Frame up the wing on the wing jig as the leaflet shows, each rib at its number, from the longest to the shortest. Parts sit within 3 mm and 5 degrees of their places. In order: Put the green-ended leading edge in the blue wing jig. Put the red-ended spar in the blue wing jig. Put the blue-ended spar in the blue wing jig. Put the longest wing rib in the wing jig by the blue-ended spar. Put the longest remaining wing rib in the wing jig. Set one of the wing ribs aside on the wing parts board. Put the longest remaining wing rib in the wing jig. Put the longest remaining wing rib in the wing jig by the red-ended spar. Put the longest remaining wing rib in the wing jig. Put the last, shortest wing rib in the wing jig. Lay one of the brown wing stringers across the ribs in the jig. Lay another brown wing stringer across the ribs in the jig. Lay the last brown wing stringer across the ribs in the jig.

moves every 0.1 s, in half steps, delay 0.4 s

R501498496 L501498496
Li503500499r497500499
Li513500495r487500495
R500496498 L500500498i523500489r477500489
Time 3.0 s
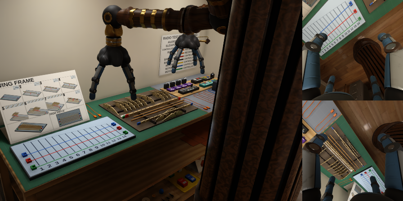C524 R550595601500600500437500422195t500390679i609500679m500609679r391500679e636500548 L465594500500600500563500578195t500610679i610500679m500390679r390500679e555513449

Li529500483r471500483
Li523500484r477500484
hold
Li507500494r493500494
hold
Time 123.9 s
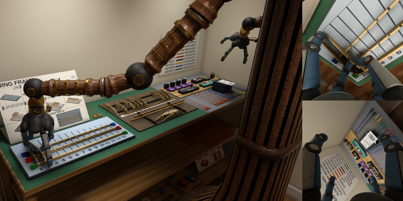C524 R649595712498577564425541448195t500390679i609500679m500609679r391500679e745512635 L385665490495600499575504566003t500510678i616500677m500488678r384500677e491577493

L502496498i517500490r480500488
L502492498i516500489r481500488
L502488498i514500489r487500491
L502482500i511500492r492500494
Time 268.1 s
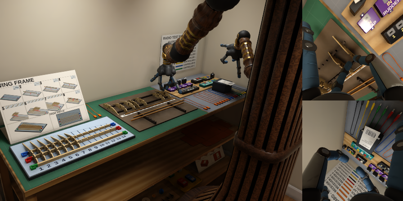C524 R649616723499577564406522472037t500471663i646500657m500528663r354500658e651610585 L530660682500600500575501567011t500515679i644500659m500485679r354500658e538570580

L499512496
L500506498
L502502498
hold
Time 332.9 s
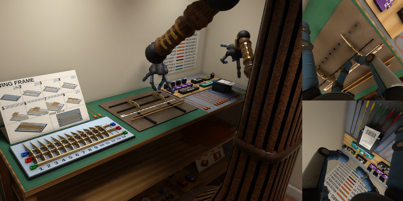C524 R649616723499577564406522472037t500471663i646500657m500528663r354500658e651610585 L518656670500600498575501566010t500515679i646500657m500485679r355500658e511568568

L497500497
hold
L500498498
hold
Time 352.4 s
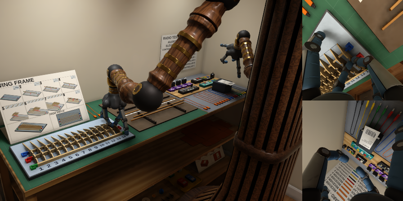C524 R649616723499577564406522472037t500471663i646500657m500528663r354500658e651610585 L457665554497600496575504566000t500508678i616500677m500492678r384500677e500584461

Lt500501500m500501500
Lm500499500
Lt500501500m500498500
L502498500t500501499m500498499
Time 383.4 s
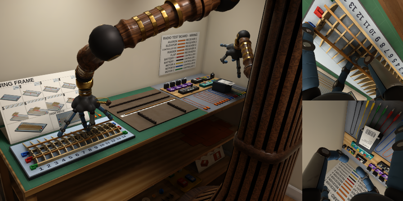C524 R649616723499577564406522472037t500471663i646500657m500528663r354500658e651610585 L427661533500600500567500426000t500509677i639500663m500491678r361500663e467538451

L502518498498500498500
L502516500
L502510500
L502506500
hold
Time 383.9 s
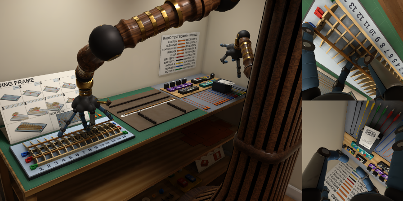C524 R649616723499577564406522472037t500471663i646500657m500528663r354500658e651610585 L428662532501600500568499426000t500509677i639500663m500491678r361500663e467539453

L502500502
L501500504
L499500504
L498500502
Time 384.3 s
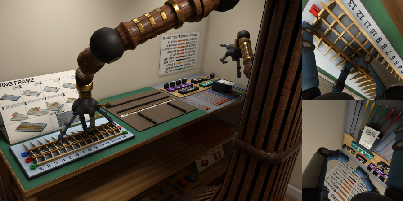C524 R649616723499577564406522472037t500471663i646500657m500528663r354500658e651610585 L427665532501600499567498426000t500509677i639500663m500491678r361500663e467540453

L502500500500500500500
L504502499
L505504497
L505504497
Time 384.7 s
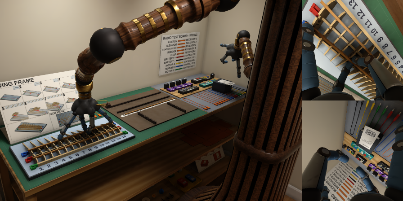C524 R649616723499577564406522472037t500471663i646500657m500528663r354500658e651610585 L427665533501600499567498426000t500510677i639500663m500491678r361500663e467541454

hold
hold
hold
Lt500485490i496500503m499523484r504500503
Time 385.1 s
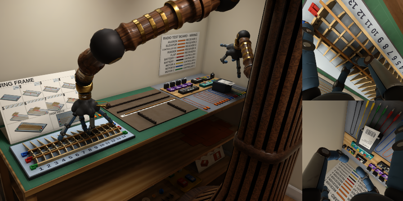C524 R649616723499577564406522472037t500471663i646500657m500528663r354500658e651610585 L427666532501600499567498426000t500509677i639500663m500491678r361500663e468541454

Lt500500501i500500501m500501500r501500500
Lt500501500m500499500r501500500
Lt500501500m500499500r500500501
Lt500502499i499500500m500499499r502500502
Lt500502499i500500499m500498499r501500501
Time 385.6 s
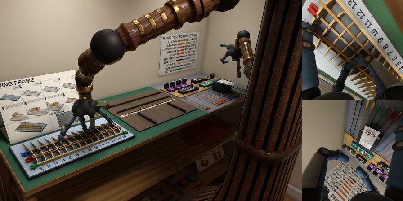C524 R649616723499577564406522472037t500471663i646500657m500528663r354500658e651610585 L427666532501600499567498426000t500510677i639500663m500491678r361500663e468541454

Lt500503499i499500500m500498499
Lt500501500m500498499
Li498500502m500499500
Lt500499500
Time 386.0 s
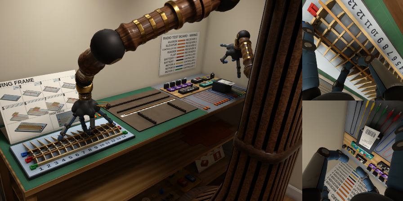C524 R649616723499577564406522472037t500471663i646500657m500528663r354500658e651610585 L427666532501600499567498426005t500512678i640500663m500488679r360500663e468541454

hold
L502496500r502500502
L502494500
L502490500
L502484500
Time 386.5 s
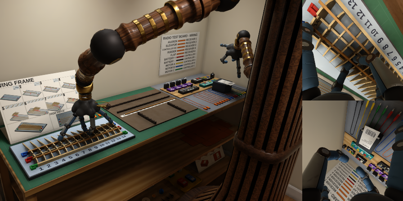C524 R649616723499577564406522472037t500471663i646500657m500528663r354500658e651610585 L427666532501600499567498426008t500514677i640500663m500486678r360500662e468541454

L504478499t500501500i502500498m500499500r498500498e494484499
L504468499t500502501i505500496m500498501r495500496
L502454500i506500495r494500495
L502452500t500502501i505500496r495500495
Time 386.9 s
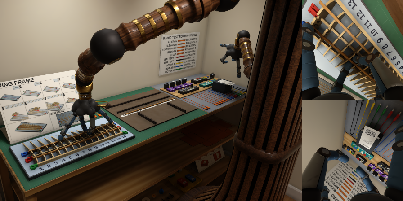C524 R649616723499577564406522472037t500471663i646500657m500528663r354500658e651610585 L427665532501600499567498426008t500514677i638500664m500486678r362500664e467540453

L502458500i503500497r497500497
L502470500i502500498m500499500
L502482500
L502490502
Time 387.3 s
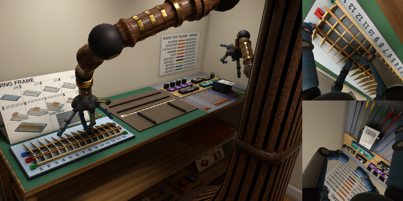C524 R649616723499577564406522472037t500471663i646500657m500528663r354500658e651610585 L427657532501600499567498426011t500515678i643500660m500484679r357500660e467535451

hold
Li501500500
hold
hold
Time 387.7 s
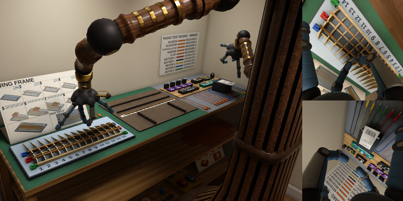C524 R649616723499577564406522472037t500471663i646500657m500528663r354500658e651610585 L427652532501600499567498426013t500516678i645500658m500484679r355500658e466533449

Lt500505502m500495502
Lt500528508m500473508
Lt500554509m500440508
Lt500573502m500420500
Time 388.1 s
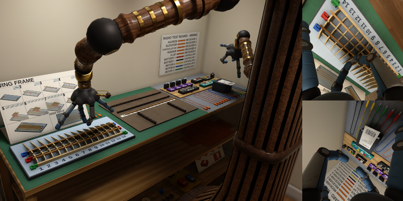C524 R649616723499577564406522472037t500471663i646500657m500528663r354500658e651610585 L427652532501600499567498426013t500516678i647500657m500484679r355500658e466533449

Lt500561494m500431493
Lt500542491
hold
hold
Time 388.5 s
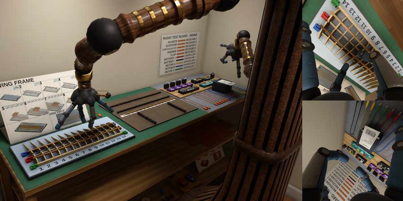C524 R649616723499577564406522472037t500471663i646500657m500528663r354500658e651610585 L427652532501600499567498426090t500555688i646500657m500446688r355500658e466533449

hold
hold
L510498508t500488500m500504500
L518498518t500487500m500510500e493500514
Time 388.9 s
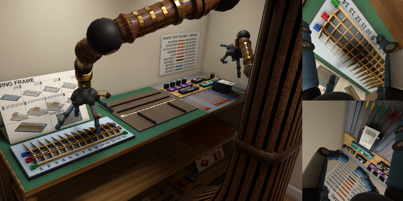C524 R649616723499577564406522472037t500471663i646500657m500528663r354500658e651610585 L427652532501600499567498426195t500609679i646500657m500391680r355500658e466533449

L527498531t500489499m500511499e490500521
L533498540t500493499m500510499
L542498550t500495500m500510500
L552498560t500495500m500512500
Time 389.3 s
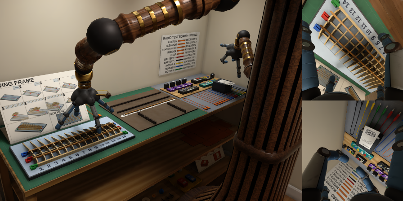C524 R649616723499577564406522472037t500471663i646500657m500528663r354500658e651610585 L428652534501600499568498426191t500603680i646500657m500393680r355500658e466533451

L559498571t500495500m500512500e488516546
L562498578500498500500t500494500m500511500e486516556
L567498581t500493500m500511500e487520560
L569500583502498500500t500492500m500512500e489524564
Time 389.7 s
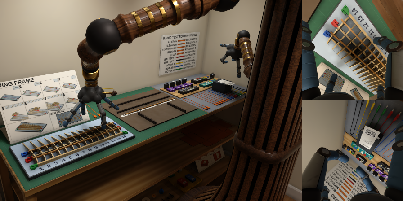C524 R649616723499577564406522472037t500471663i646500657m500528663r354500658e651610585 L436652543501600499567498426166t500593679i646500657m500407679r355500658e464535456

L570500585502498502500t500492500m500512500e492526567
L569498583500496502500t500492500m500512500e496526573
L572498585t500492500m500512500e498528576
L570498585502498500500t500492500m500512500e499526578
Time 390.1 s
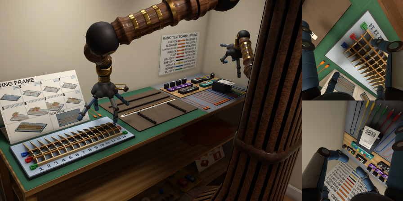C524 R649616723499577564406522472037t500471663i646500657m500528663r354500658e651610585 L450652561501600499568498427145t500585679i646500657m500421679r355500658e461539469

L570500585502496500500t500492500m500512500e503526579
L568498583t500490500m500512500e506524583
L569498583502496500500t500488500m500512500e511524586
L569500583502496502500t500488500m500513496e515524587
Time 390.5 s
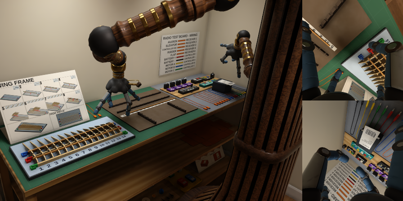C524 R649616723499577564406522472037t500471663i646500657m500528663r354500658e651610585 L465652580501600499570499429120t500575679i646500657m500435679r355500658e460545485

L568500583t500488500m500513492e517522588
L569500583502498502500t500488500m500511489e522520589
L568498583502496500500t500488499m500511488e526518591
L569498583502496500500t500488493m500511491e530516592
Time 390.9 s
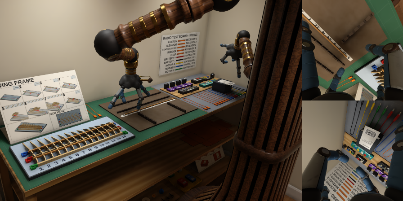C524 R649616723499577564406522472037t500471663i646500657m500528663r354500658e651610585 L480652598501600499573499431093t500562679i646500657m500450679r355500658e463550504

L568498583t500488489m500511495e534512591
L567500581502498502500t500489487m500510498e538510590
L561504575t500488490m500511499e541510583
L555510564t500490495m500505500e541510573
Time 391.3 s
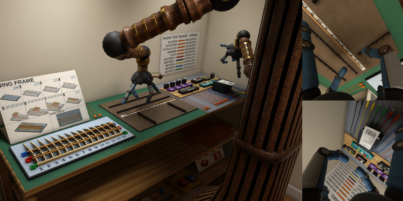C524 R649616723499577564406522472037t500471663i646500657m500528663r354500658e651610585 L494652617500600499574499433063t500547678i646500657m500465666r355500658e468554524

L542516550t500493498m500505500e535510558
L531522536t500496500m500504500e532512542
L517526521t500496500e524512525
L508526508t500496500
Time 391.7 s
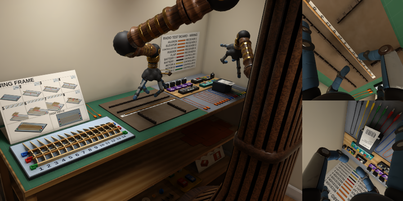C524 R649616723499577564406522472037t500471663i646500657m500528663r354500658e651610585 L509653635500600499575500434035t500532664i646500657m500477663r355500658e477555542

L502520500t500494500
L500510498t500494500
L499504496t500497500
Lt500498498i499500501m500504498r501500501
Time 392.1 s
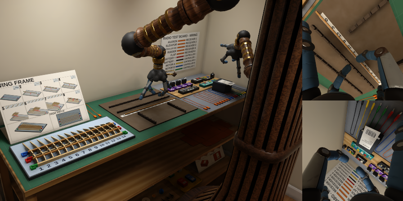C524 R649616723499577564406522472037t500471663i646500657m500528663r354500658e651610585 L514659643500600500575500434024t500525663i646500657m500482663r355500658e482558549

Lt500498500i499500500m499500500r499500500
L500498498
Li501500499m500498501
Li505500496
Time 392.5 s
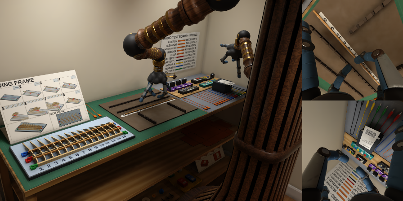C524 R649616723499577564406522472037t500471663i646500657m500528663r354500658e651610585 L515661643500600500575500434018t500520663i646500657m500482663r355500658e483559548

Li505500496
hold
L499498496
L497500495
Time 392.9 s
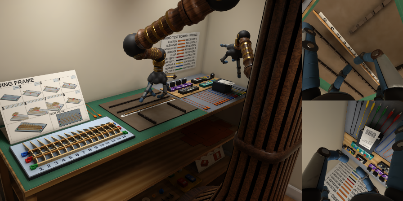C524 R649616723499577564406522472037t500471663i646500657m500528663r354500658e651610585 L515661643500600500575500434015t500518663i642500661m500482663r355500659e483559548

hold
hold
hold
L502514498
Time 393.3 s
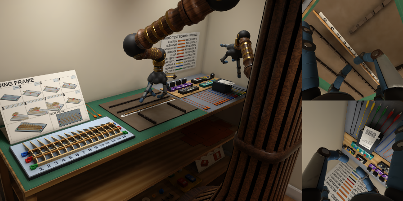C524 R649616723499577564406522472037t500471663i646500657m500528663r354500658e651610585 L514661643500600500575500434016t500518663i645500659m500482663r356500659e482559548

L503530497
L503538497
L500536498
L500530498e512508510
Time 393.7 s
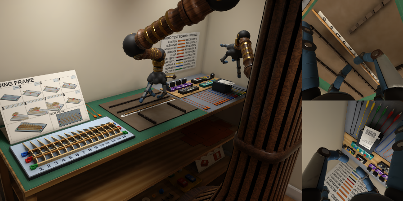C524 R649616723499577564406522472037t500471663i646500657m500528663r354500658e651610585 L514662643500600500575500434016t500518663i645500659m500482663r356500659e483559548

L499524496
L500518498
L501514496
L502508498
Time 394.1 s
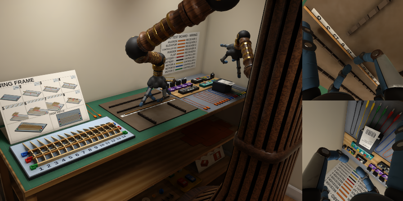C524 R649616723499577564406522472037t500471663i646500657m500528663r354500658e651610585 L514670642500600500575500434016t500518663i645500659m500482663r356500659e486563549

L500506498
hold
L499506496
hold
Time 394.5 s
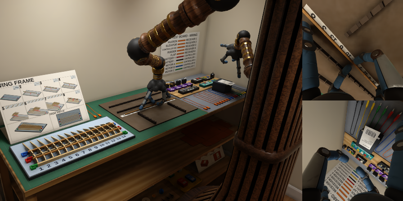C524 R649616723499577564406522472037t500471663i646500657m500528663r354500658e651610585 L515674642500600500575500434015t500518663i645500659m500482663r356500659e487564549

hold
hold
Lt500498500m500499502
Lt500495499m500503501
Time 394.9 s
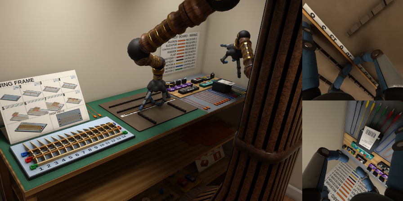C524 R649616723499577564406522472037t500471663i646500657m500528663r354500658e651610585 L514675643499600501575502434014t500518663i645500659m500483662r356500659e488564549

Lt500495499
Lt500495500m500504501
Lt500495500m500504500
Lt500496500m500504500
Lt500495500m500505500
Lm500505500
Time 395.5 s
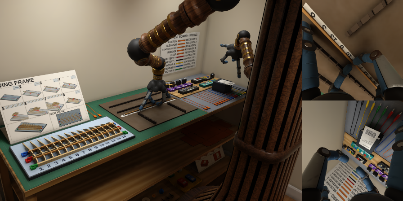C524 R649616723499577564406522472037t500471663i646500657m500528663r354500658e651610585 L514675643499600501575502434008t500513662i645500659m500485662r356500659e487564549

Lm500505500
Lt500499498i501500499m500503497r499500499
Lt500497497i497500502m500506495r502500502
Li493500505r506500505
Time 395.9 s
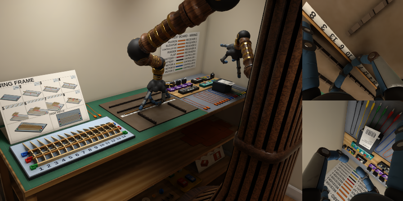C524 R649616723499577564406522472037t500471663i646500657m500528663r354500658e651610585 L514674643499600501575502434000t500508663i645500659m500488664r356500659e487564549

Li492500506r508500506
Li494500505r508500506
hold
Lt500497497i495501504r502499502
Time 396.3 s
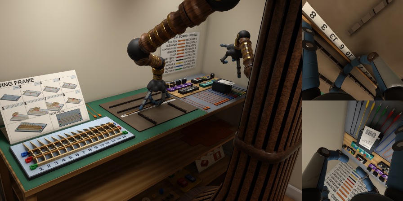C524 R649616723499577564406522472037t500471663i646500657m500528663r354500658e651610585 L514674643499600501575501434000t500508663i640500662m500488663r358500661e487564549

hold
hold
L503504493
L505502493
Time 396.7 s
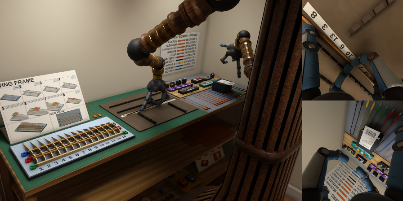C524 R649616723499577564406522472037t500471663i646500657m500528663r354500658e651610585 L514674643500600502576501435000t500507663i638499665m500488663r366501667e487564549

L503496493
L503490495
L502484498
L502480498
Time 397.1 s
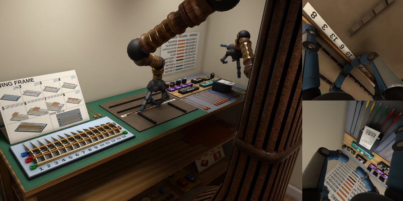C524 R649616723499577564406522472037t500471663i646500657m500528663r354500658e651610585 L514674643500600501576501435000t500507663i638499665m500488663r365501667e487564549

L500478498i498500501r502500501
L500478498
L500486498r502500501
Lt500497498i496500502r504499503
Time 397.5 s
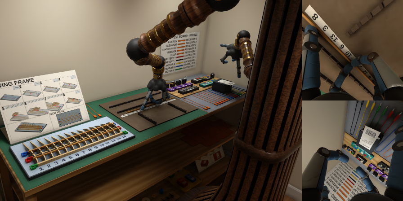C524 R649616723499577564406522472037t500471663i646500657m500528663r354500658e651610585 L515672642500600501575501434000t500507662i633500668m500488663r367500668e486563548

Li495500503r505499503
Li494500503r504499502
L501496496i494500503r500499500
L501486496i495500503r502500501e495490505
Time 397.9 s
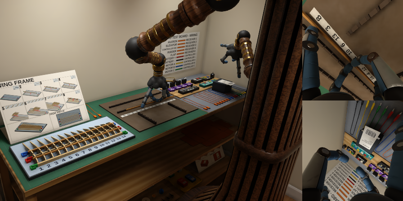C524 R649616723499577564406522472037t500471663i646500657m500528663r354500658e651610585 L515669642500600500575501434000t500507662i631500669m500488663r369501669e485562548

L501476494i495500502r503500502e490486500
L509472476502502498500r502500501e481492480
L517474455503504497500r502500501
L523486438505506497500
